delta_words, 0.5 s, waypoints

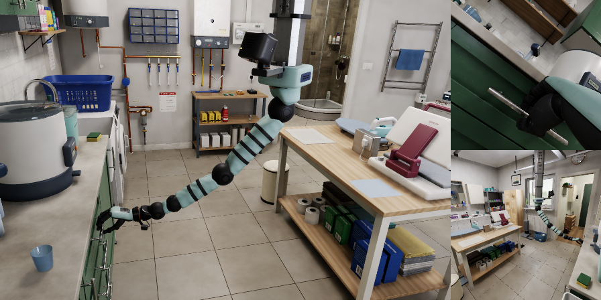R -487 836 1170, -72 66 -19, -64 -75 -16, 14, tips 15 31 125, 22 61 126, 5 60 126, -12 62 122, -31 62 110. Base. Camera 872, 1 37 93, 100 -4 0

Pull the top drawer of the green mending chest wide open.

R close 14t501516496i499489498m500492498r500493499l502489500 B500500500
